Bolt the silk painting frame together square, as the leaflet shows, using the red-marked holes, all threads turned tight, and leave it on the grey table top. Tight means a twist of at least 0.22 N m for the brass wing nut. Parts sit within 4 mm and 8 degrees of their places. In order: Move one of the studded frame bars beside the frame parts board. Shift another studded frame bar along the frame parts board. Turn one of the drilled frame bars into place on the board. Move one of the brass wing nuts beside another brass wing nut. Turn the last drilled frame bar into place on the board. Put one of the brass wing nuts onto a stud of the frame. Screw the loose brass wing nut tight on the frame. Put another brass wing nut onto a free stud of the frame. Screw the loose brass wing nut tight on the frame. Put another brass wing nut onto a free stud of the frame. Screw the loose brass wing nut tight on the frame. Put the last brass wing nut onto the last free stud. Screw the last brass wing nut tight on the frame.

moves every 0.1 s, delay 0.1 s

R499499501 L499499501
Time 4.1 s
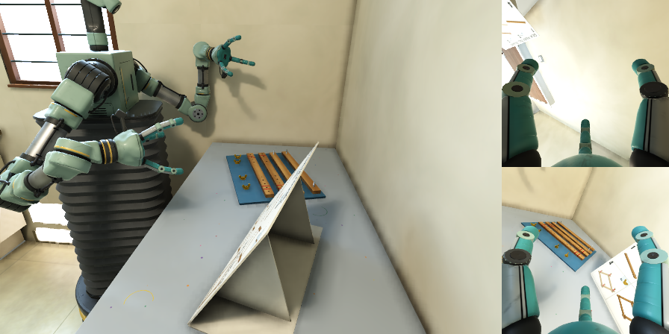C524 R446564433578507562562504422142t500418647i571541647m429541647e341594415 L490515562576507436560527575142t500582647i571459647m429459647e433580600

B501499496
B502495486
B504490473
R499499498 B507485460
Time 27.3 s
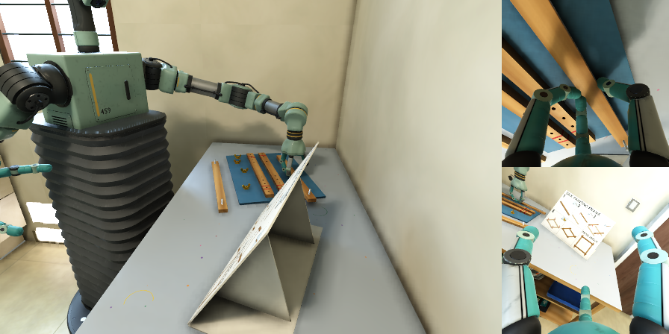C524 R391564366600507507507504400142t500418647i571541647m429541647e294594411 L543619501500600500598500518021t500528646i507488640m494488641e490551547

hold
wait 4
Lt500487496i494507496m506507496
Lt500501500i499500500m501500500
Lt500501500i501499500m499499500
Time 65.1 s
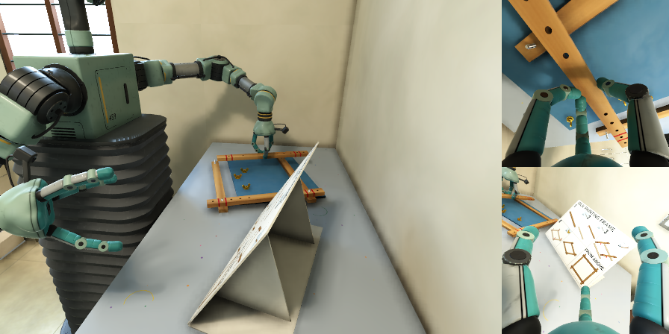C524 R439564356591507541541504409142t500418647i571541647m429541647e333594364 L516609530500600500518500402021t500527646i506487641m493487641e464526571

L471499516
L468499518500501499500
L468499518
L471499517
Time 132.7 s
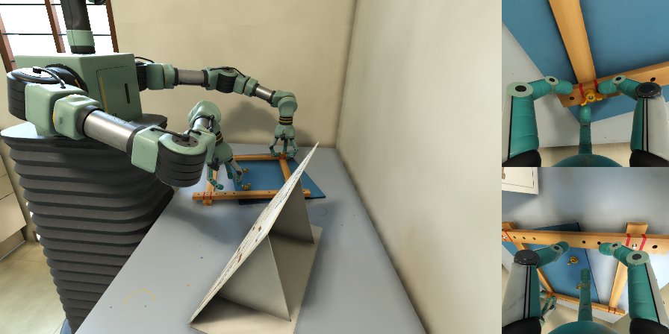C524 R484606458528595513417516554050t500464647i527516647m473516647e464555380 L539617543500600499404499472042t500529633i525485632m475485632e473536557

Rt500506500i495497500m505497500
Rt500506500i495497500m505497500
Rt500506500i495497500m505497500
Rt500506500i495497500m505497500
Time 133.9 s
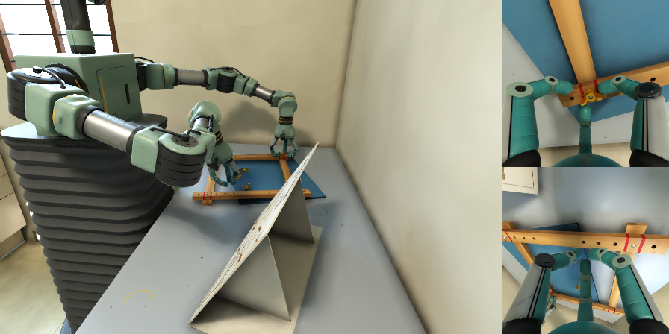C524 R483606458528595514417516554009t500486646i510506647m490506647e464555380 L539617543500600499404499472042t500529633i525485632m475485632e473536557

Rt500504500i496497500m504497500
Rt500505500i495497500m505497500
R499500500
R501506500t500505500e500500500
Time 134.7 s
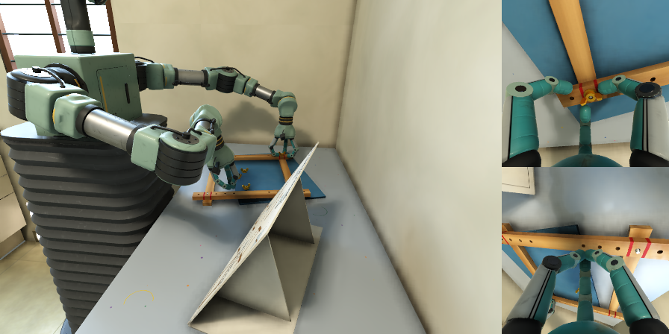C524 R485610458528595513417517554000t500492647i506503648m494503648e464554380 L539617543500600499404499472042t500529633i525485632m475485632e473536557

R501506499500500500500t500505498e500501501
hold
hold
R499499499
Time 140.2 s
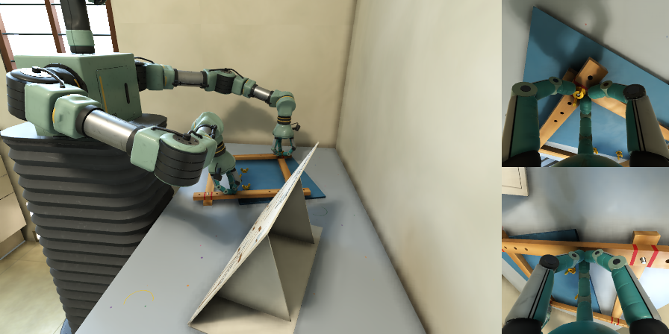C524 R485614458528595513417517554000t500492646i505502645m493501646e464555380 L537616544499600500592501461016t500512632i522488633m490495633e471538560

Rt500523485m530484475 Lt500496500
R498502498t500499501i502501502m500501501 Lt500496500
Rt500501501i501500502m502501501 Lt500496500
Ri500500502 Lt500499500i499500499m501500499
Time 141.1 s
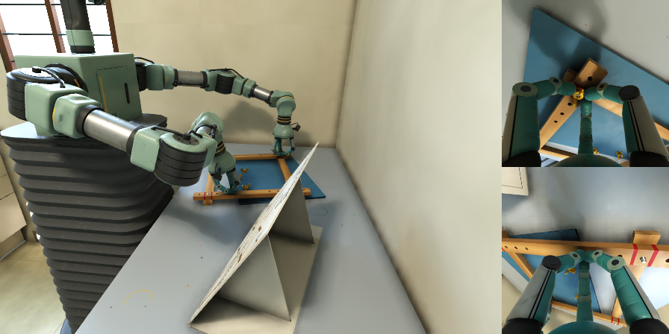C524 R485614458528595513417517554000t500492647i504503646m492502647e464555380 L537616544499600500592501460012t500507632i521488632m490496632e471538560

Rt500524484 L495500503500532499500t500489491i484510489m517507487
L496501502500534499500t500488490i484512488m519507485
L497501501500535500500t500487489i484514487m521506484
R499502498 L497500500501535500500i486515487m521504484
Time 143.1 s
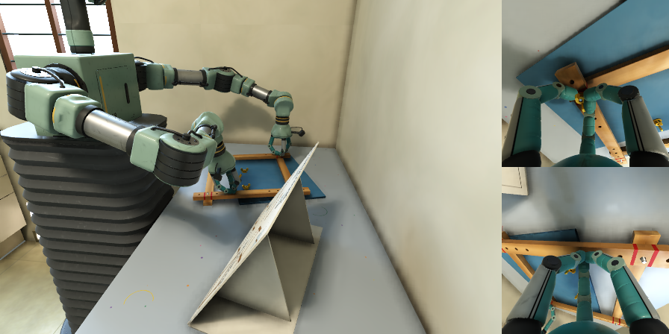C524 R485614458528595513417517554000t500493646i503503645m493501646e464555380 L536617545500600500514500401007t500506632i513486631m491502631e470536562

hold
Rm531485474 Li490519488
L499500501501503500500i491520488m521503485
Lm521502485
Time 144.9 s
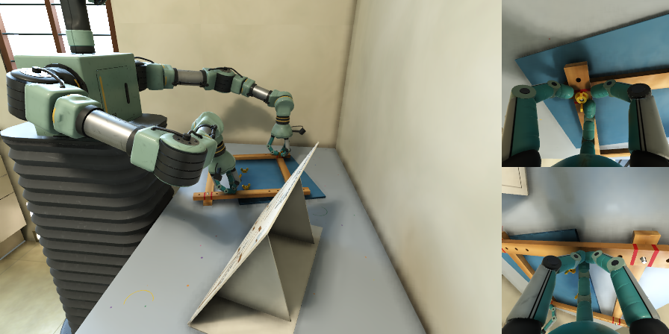C524 R486614458528595513417517554000t500493646i503503645m493501646e464555380 L536616546500600500545500411035t500525632i522483634m477493632e470536562

L496499503t500506501i517495507m497492500
R499503499 L496501503t500499501i512497505
L497498502t500496500i499503497m502500500
L497495501t500497500i492505493
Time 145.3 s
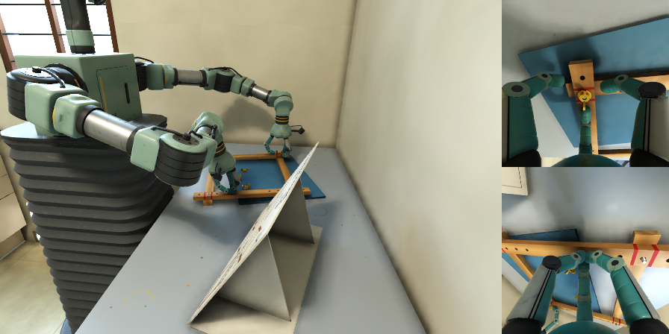C524 R486614458528595513417517554000t500493646i503503645m493501646e464555380 L535617547500600501547501412054t500531633i537479641m474485632e470536563

R498502498 L497491500i490505492
L498487500i492504495
L498482499t500500501
L498476499
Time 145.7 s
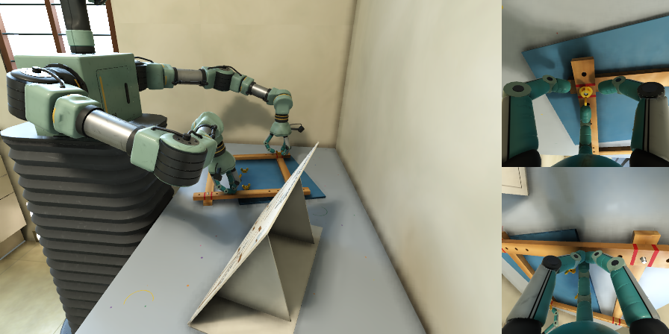C524 R485614458528595513417517554000t500493646i503503645m493501646e464555380 L535614548500600501547501412043t500529633i527484633m475486632e469535564

L498473499t500500499
L499478499t500500499
hold
hold
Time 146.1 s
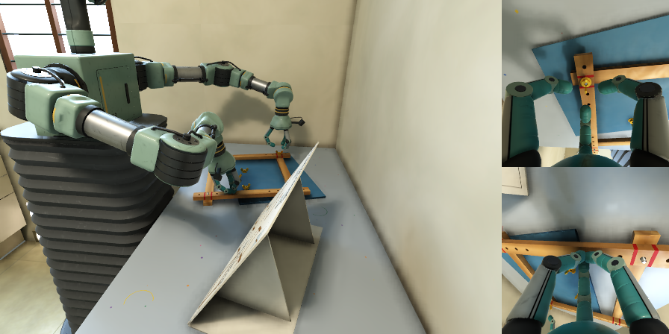C524 R485614458528595513417517554000t500493646i503503645m493501646e464555380 L535607548500600501547501412042t500529632i526485633m475486632e468531565

hold
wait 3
L498498498
hold
hold
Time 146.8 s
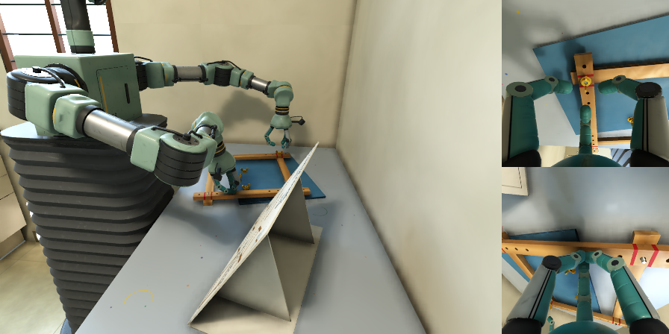C524 R485614458528595513417517554000t500493646i503503645m493501646e464555380 L535607547500600501547501412042t500529632i526485633m475486632e468530565

hold
L486499489499494497500
L472500478498488495500
L458500467497482492500
L450500460496479490500
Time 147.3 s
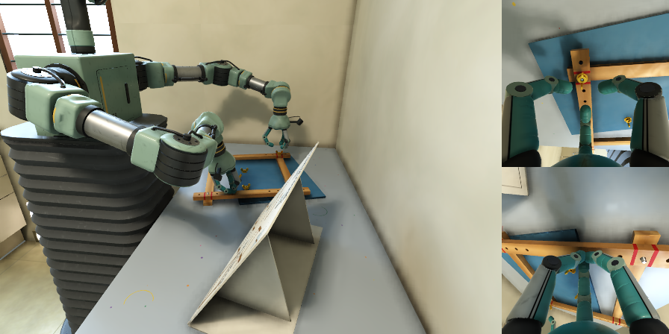C524 R486614458528595513417517554000t500493646i503503645m493501646e464555380 L532607545502600500552499414042t500529632i526485633m475486632e466530569

L444500455495476489500
L439500451495474488500
R499503498 L437501449494472488500
L437501448494472488500
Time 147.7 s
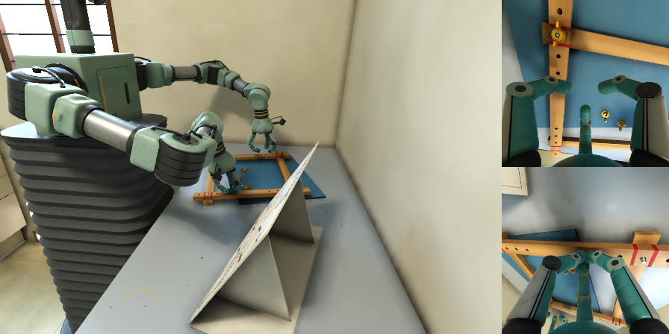C524 R485614458528595513417517554000t500493646i503503645m493501646e464555380 L512607529517599498573487433042t500529632i526485633m475486632e456532581

L443501454495475490500
L452500461495479491500
L468499473497486494500
L482499485498492497500
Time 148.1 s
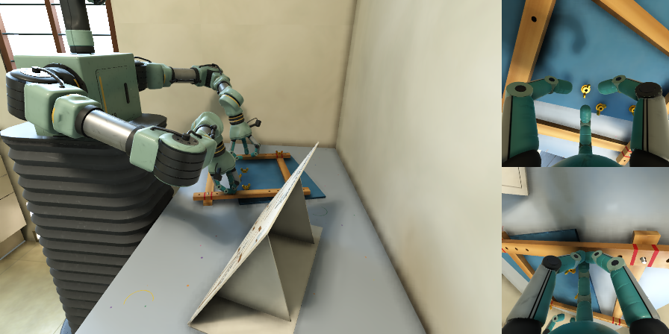C524 R485614458528595513417517554000t500493646i503503645m493501646e464555380 L496608516528596499585475454042t500529632i526485633m475486632e456535580

L493499494
hold
R498502499
hold
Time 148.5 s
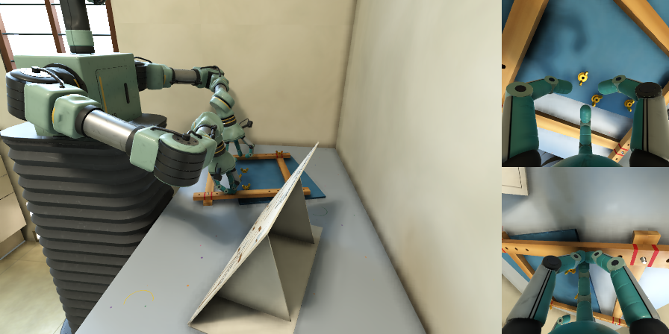C524 R485614458528595513417517554000t500493646i503503645m493501646e464555380 L492608513530595499587472461042t500529632i526485633m475486632e457537579

hold
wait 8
L504510500501500512500
L508520501501501522500
R499502498 L510525501500501526500
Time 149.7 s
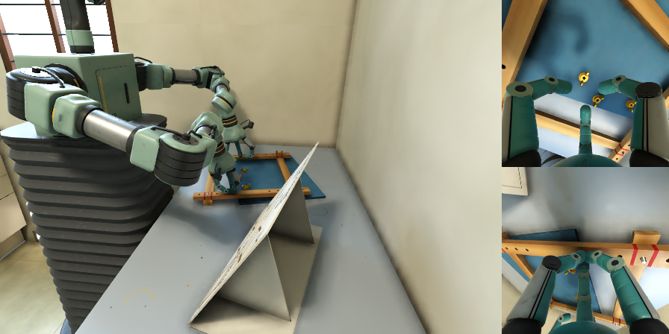C524 R485614458528595513417517554000t500493646i503503645m493501646e464555380 L493611513520598500590481460042t500529632i526485633m475486632e459537577

L508525500499501522500
L505523500500500514500
L502521500
L500518499
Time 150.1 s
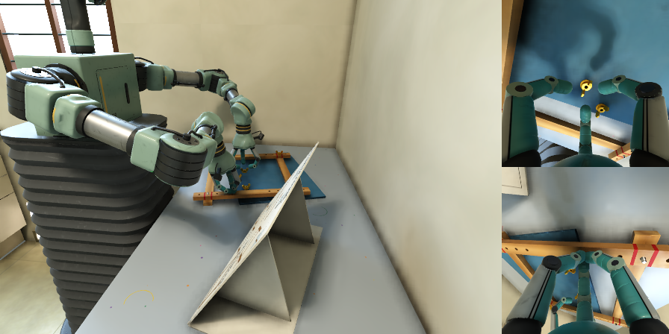C524 R486614458528595513417517554000t500493646i503503645m493501646e464555380 L495619513501600500591499460042t500529632i526485633m475486632e462539573

L499514499
L499509499
hold
hold
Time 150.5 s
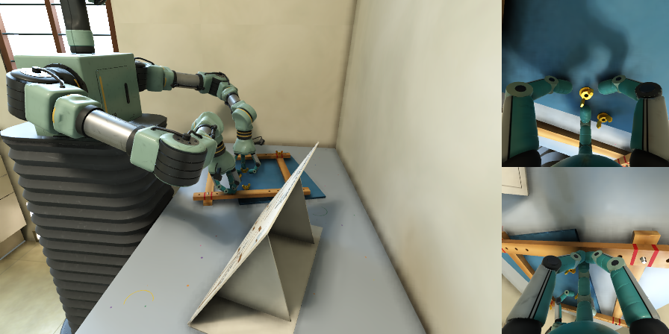C524 R485614458528595513417517554000t500493646i503503645m493501646e464555380 L495623513500600500592500460042t500529632i526485633m475486632e463542572

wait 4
Lt500495500i496502500m504502500
hold
Lt500495500
Lt500497500i496502500m504502500
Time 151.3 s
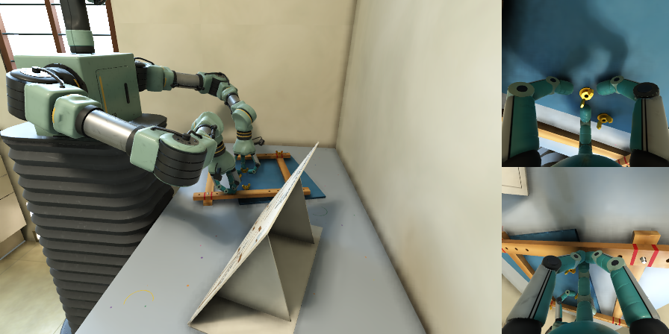C524 R485614458528595513417517554000t500493646i503503645m493501646e464555380 L495624513500600500592500460035t500525632i522487632m478487632e463543572

Li496502501m504502501
Lt500498501
Lt500497500i496502500m504502500
Lt500496500i496503500m504502500
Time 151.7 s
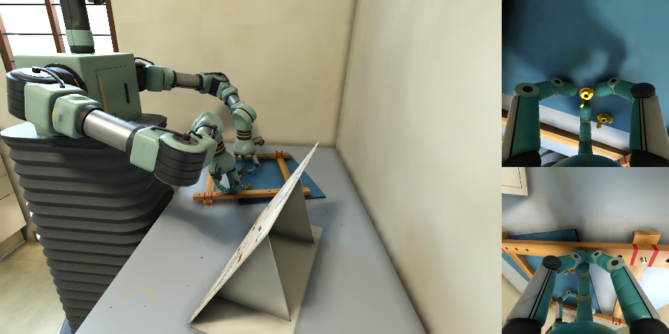C524 R485614458528595513417517554000t500493646i503503645m493501646e464555380 L495624513500600500592500460028t500522632i519489632m482489632e463543572

Lt500496500i496503500m504502500
Lt500496500i496502500m504502500
Lt500497500i496502500m504502500
Lt500496500i496502500m504502500
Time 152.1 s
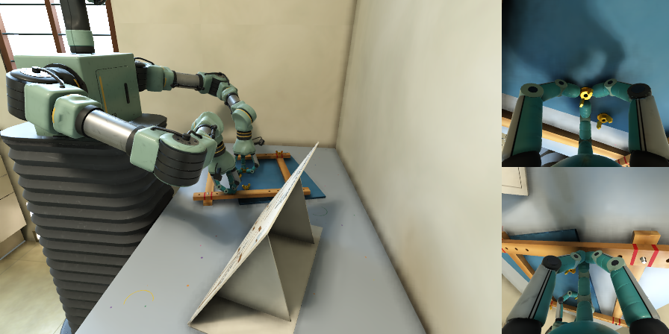C524 R485614458528595513417517554000t500493646i503503645m493501646e464555380 L495624513500600500592500460018t500518632i515492632m486492632e463543572

Lt500499500i501500500m500500501
Lt500499499i497502498m502502498
Lt500497497i493504495m506503495
Lt500495496i490506493m508505494
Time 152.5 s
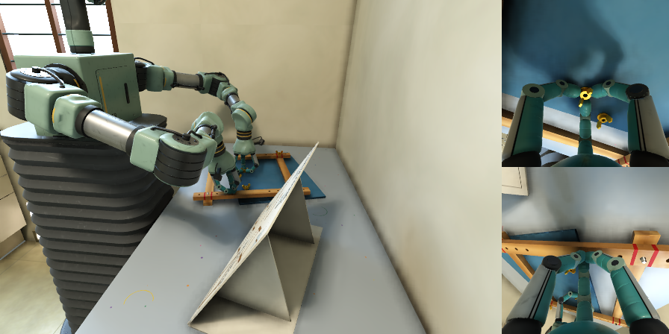C524 R485614458528595513417517554000t500493646i503503645m493501646e464555380 L495623513500600500592500460015t500516633i514492633m488493633e463543572

L499491499m507503495
L499477499
L498464501500498500500
R498503498 L494457504500494500500
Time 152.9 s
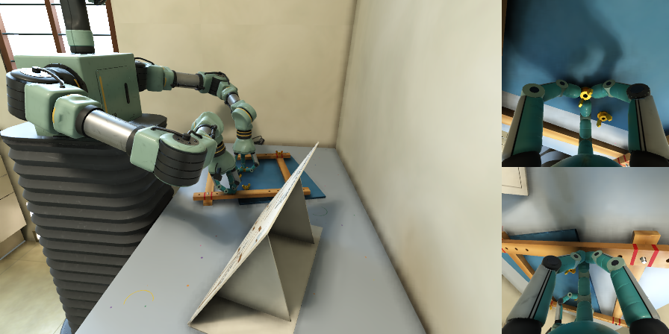C524 R486614458528595513417517554000t500493646i503503645m493501646e464555380 L495621513500600500592500460015t500516632i514492632m488493632e462542572

L487463511500481500500
L477474519500462500500
R499502499 L469486527500446500500
L464493532500437500500e466505531
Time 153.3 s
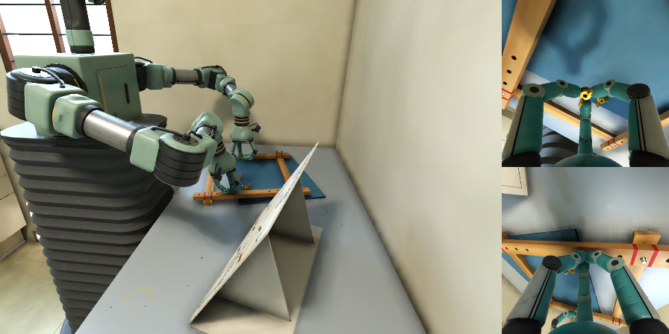C524 R485614458528595514417517554000t500493646i503503645m493501646e464555380 L492610516500600500597500477015t500516632i514492632m488493632e459536577

L465497531500440500500e465505530
L470498526500448500500e469503525
L478498518500463501500
L488498509500479501500
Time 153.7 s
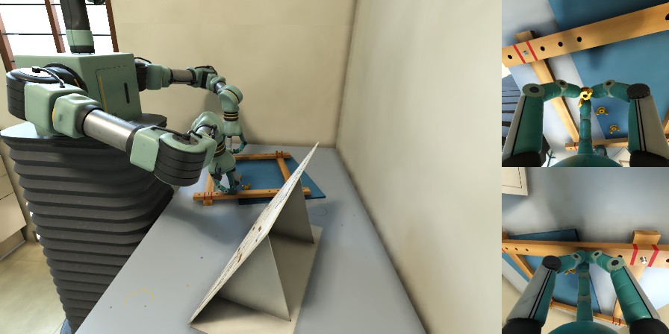C524 R485614458528595513417517554000t500493646i503503645m493501646e464555380 L481608527501600500590500543015t500516632i514492633m488493632e447538587

hold
hold
hold
hold
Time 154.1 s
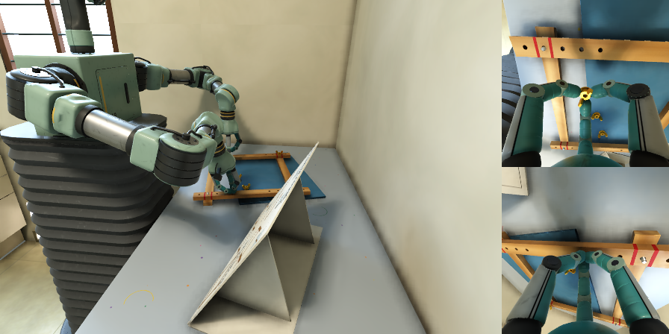C524 R486614458528595513417517554000t500493646i503503645m493501646e464555380 L478608529500600500581500559015t500516632i514492633m488493632e444538589

hold
R498503498
R498503497 L500499498 B500500501
R499503496500501500500 L501499497 B500500502
R499503494 L502499495 B499501504
R499502492499502500500 L503498493500501500500i490507493m507502496 B499501506
R499502491499502500500 L504498492500502499500 B499501508
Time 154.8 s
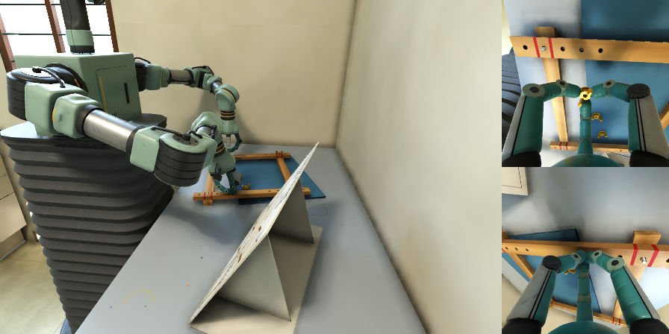C524 R486614458528595514417517554000t500493646i503503645m493501646e464555380 L478608529500600500581500559015t500516632i514492633m488493632e444538590

R499502489499502500500 L506498490500503499500 B499501509
R499502487500503500500 L507499488500503500500 B499501511
R499502486500503500500 L507499486500503500500 B499502513
R499502484500503501500 L508499484500503500500 B498502514
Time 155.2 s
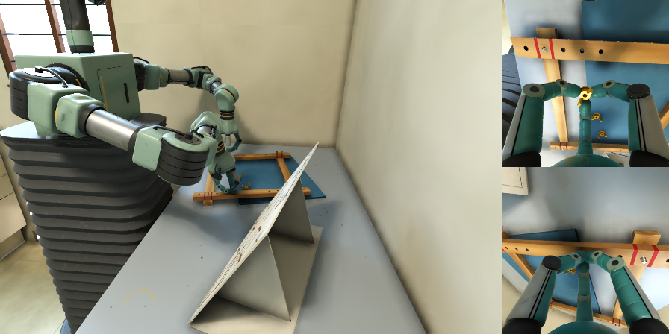C524 R485614458529595513417518554000t500493646i503503645m493501646e465554381 L477608530500600500581500559015t500516632i515492633m489493632e443538590

R500502483500504501500 L510499483500504500500 B498502515
R499502481500504501500 L511498482500504500500 B498502516
R500503479500505500500 L512498480500505500500 B498502518
R500503477500505500500 L512499478500505499500t500495498i489507491 B498503519
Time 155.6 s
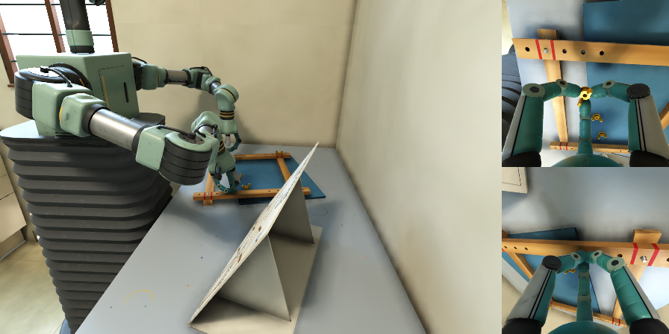C524 R485614459528595513417517553000t500493646i503503645m493501646e467554381 L477608530500600500580500560015t500516632i515492633m489493632e442539590

R500502476500505500500 L513499477500505499500 B498503520
R500502475500505501500 L514499476500505500500 B498503521
R500502475500505501500 L515499476500506500500 B497503522
R500502473500506500500 L515498474500506500500 B497503523
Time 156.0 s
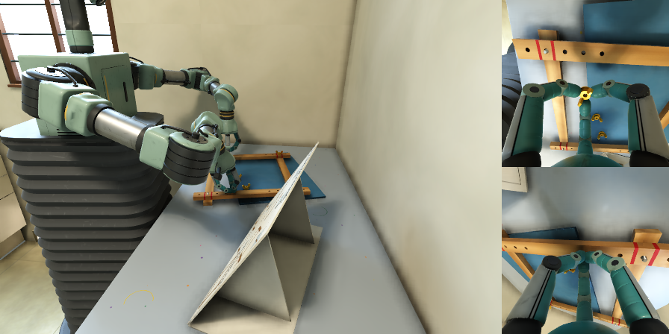C524 R485614459528595513417517553000t500493646i503503645m493501646e469554381 L477608530500600500580500560015t500516632i515492633m489493632e440540589

R500502472500506500500 L515498474500506500500 B497503523
R499502472500506500500 L516498473500506500500 B498503524
R500502471499506500500 L516499472500506499500 B498503524
R500502471499507500500 L517499472500506499500 B497503524
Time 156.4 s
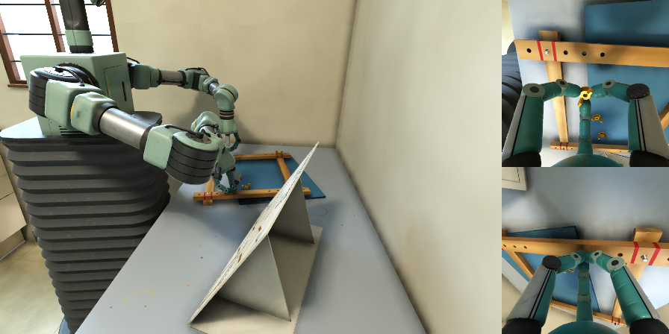C524 R485614459528595514417517553000t500493646i503503645m493501646e470554381 L477608531500600500580500560015t500516632i515492633m489493632e438540589

R500502470499507501500 L517499472500507499500 B497503524
R500502470500507501500 L516498472500507500500 B497503525
R500502470500507501500t500518489i480487483m525489482 L516499472500507500500 B497503525
R500502470500506500500t500511493i487491490m517494489 L516499472500506500500 B497503524
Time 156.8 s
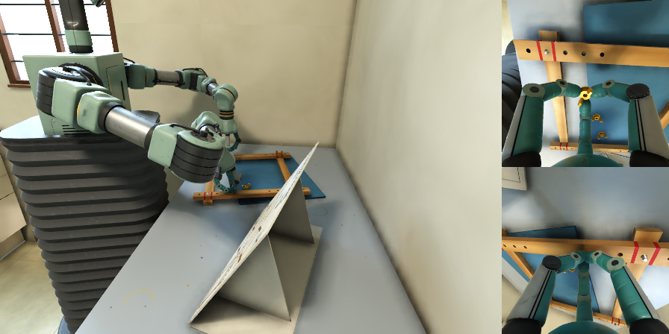C524 R485614460528595513417517553000t500493646i503503645m493501646e472554382 L477608531500600500580500560015t500516632i515492633m489493632e436540587

R500502471500506500500t500505497i495496497m509499496 L516499473500506500500 B497503524
R500502472499506500500t500502498i499498499m505501498 L516499474500506500500 B497503523
R500502472499506500500t500502498i499498499e491495478 L516499474500506499500m506502497 B498503523
R500503473499506501500i499499499m505501498 L516499475500506499500 B498503522
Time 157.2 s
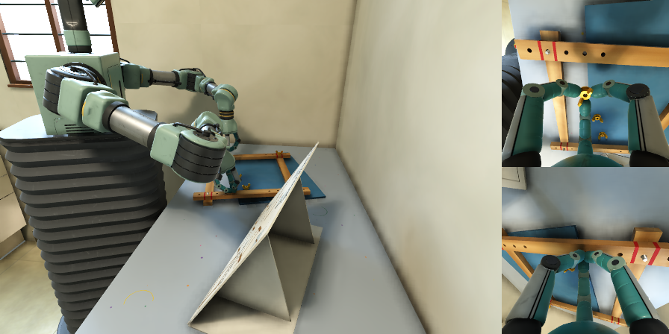C524 R485614459528595514417517553000t500491647i504503645m492501646e473553382 L477608530500600500580500560015t500516632i515492633m489493632e433540585

R500502473500506501500i499499499 L515499476500505499500 B497503521
R500502475500506501500 L514498477500505500500 B497503520
R499502476500506500500i500498499m505501498 L513498478500505500500 B498502519
R499502477499505500500 L513498479500505500500 B498502518
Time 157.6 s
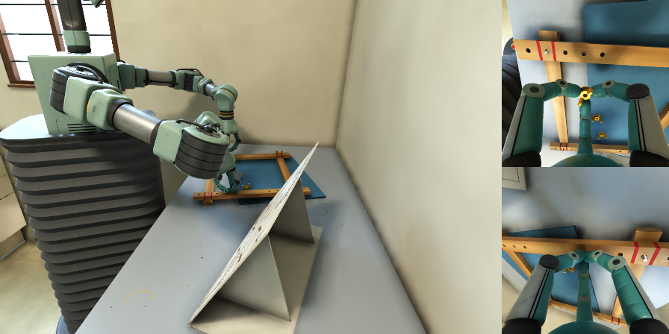C524 R485614459528595514417517553000t500491646i504503645m492501646e475551382 L477608530500600500580500560015t500516632i515492633m489493632e430540582

R500502478499505500500m505501498 L512499480500505500500 B498502517
R499502479499504501500 L510499481500504500500 B498502516
R499502481499504501500i499498500 L509499484500504499500i488506490m505502497 B499502514
R499502482499504500500t500512494i489492492m516494491 L508499485500504499500 B499502513
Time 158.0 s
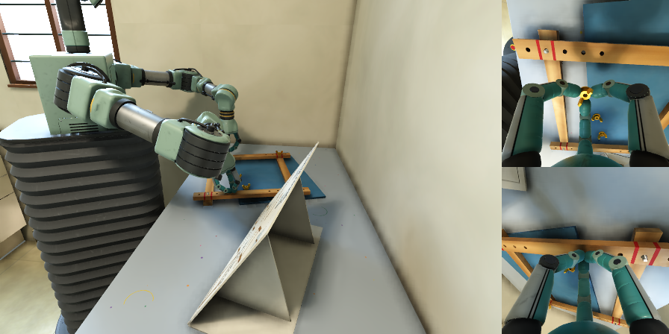C524 R485614459528595514417517553000t500491646i505503644m492501646e475551382 L477608530500600500580500560015t500516632i515492633m489493632e429540580

R499502484t500520488i479487483m526489481 L508499487 B499501511
R499502486500503500500t500524485i474484478m530486476 L507499489500502500500 B498501510
R499502488m530486476 L505498489500502500500 B499501508
R499501490500502501500 L504498492500502500500 B499501506
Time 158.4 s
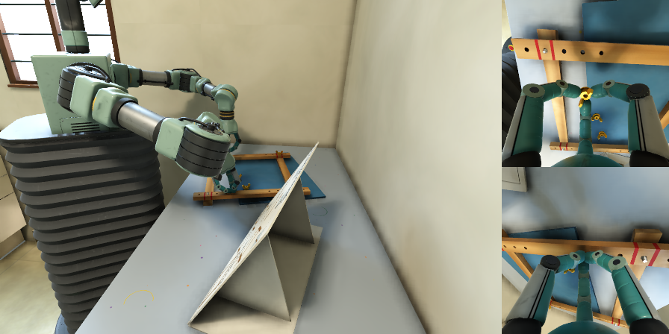C524 R485615459529595514417517553000t500493645i503503644m493501645e475550382 L477608530500600500580500560015t500516632i514492632m488493632e427540579

R499501492499502501500i475484478 L503499494 B500501505
L502499496
R499502496
Rt500523486i474483478m531485476
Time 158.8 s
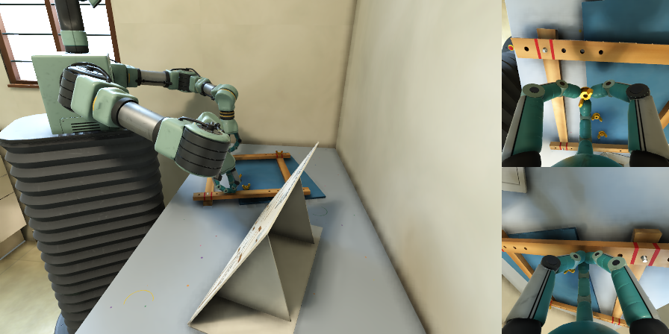C524 R485615459528595514417517553000t500493645i503503644m493501645e475550381 L478608530500600500580500559015t500516632i514492632m488493632e427540578

hold
hold
Rt500523485i474483477
hold
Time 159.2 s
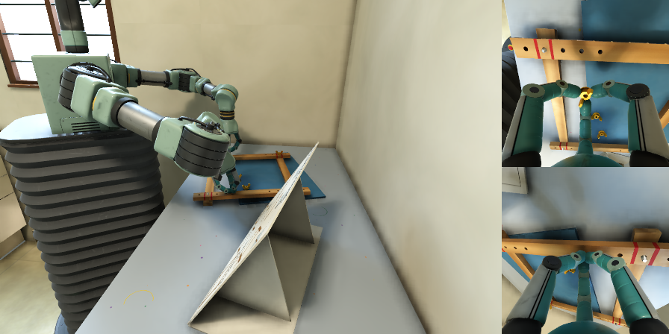C524 R485614459528595514417517554000t500494646i503503645m493501646e475550381 L478608529500600500581500559015t500516632i514492632m488493632e427540578

hold
R498502498 L495500503500487500500
L490501506500472500500i489508491m506501497
L485502509500454500500
L481502511500443500500
L479503513500436500500
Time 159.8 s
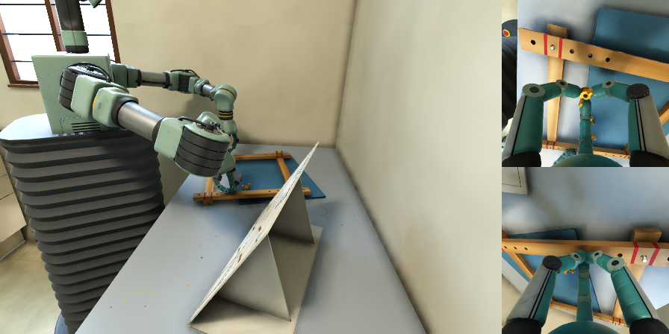C524 R485614458528595514417517554000t500494646i503503645m493501646e475550381 L476609531500600500563500578015t500516632i514492632m488493632e425542580

L479503514500433500500
L478503514500432500500
L478503514500432500500
L478503514500432500500
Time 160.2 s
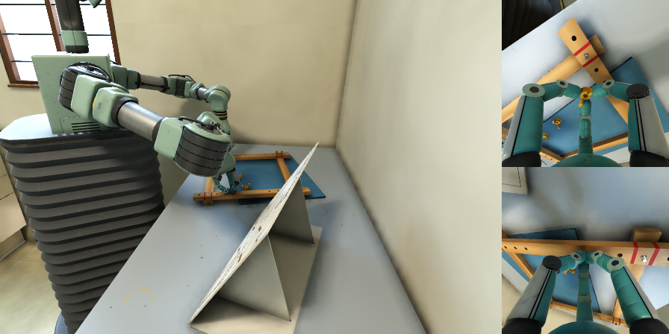C524 R485614458528595513417517554000t500494646i503503645m493501646e475550381 L469610535500600500494500600015t500516632i514492632m488493632e419549585

L479503514500435500500
L482503511500443500500
L486502509500455500500
L491501505500472500500
